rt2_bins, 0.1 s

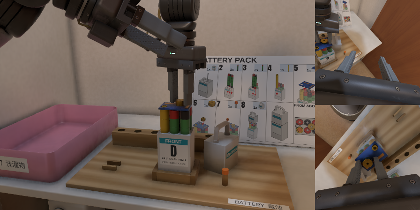R 442 -269 1012, 0 0 -100, 68 74 0, 32. L 251 -249 1149, 28 -82 -50, -87 -44 22, 60. Camera -197 -267 1178, 96 8 -27, 7 -100 -4

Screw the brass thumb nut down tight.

0 128 128 128 128 128 128 189 128 128 128 128 128 128 116
